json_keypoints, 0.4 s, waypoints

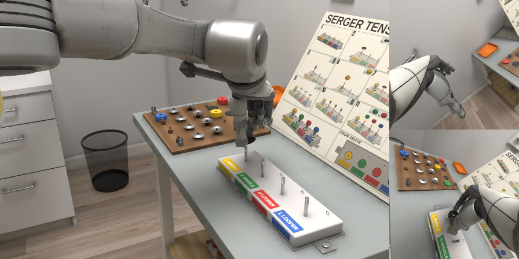R 626 -264 891, -1 0 -100, 62 78 0, 10, tips 17 33 123, 18 70 123, 7 48 73, -11 44 65. L 584 338 1087, 0 0 -100, -100 0 0, 104, tips 9 10 133, 25 -112 135, 6 -113 135, -11 -113 131. Base. Camera 381 -900 1222, 20 89 -41, 97 -24 -4
{"right": {"points": [627.0, -264.8, 1011.4, 616.2, -276.2, 891.5, 635.2, -252.5, 891.4], "thumb": [16.7, 32.6, 122.5], "index": [17.8, 70.5, 123.4], "middle": [6.8, 47.8, 73.2], "ring": [-10.8, 44.3, 65.3]}, "left": {"points": [584.0, 338.4, 1207.1, 521.8, 338.2, 1087.3, 645.5, 338.2, 1086.9], "thumb": [8.8, 10.0, 133.1], "index": [24.9, -112.4, 134.9], "middle": [6.5, -112.6, 135.3], "ring": [-11.3, -113.3, 131.3]}, "base": [0.0, 0.0, 0.000]}

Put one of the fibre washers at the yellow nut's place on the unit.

{"right": {"points": [641.7, -273.2, 1004.7, 615.9, -271.5, 887.1, 628.4, -255.8, 886.3], "thumb": [15.7, 35.6, 121.6], "index": [18.2, 67.7, 122.3], "middle": [6.8, 47.8, 73.3], "ring": [-10.8, 44.3, 65.4]}, "left": {"points": [584.2, 338.4, 1206.9, 522.1, 338.2, 1087.0, 645.8, 338.3, 1086.8]}, "base": [0.1, -0.1, 0.000]}
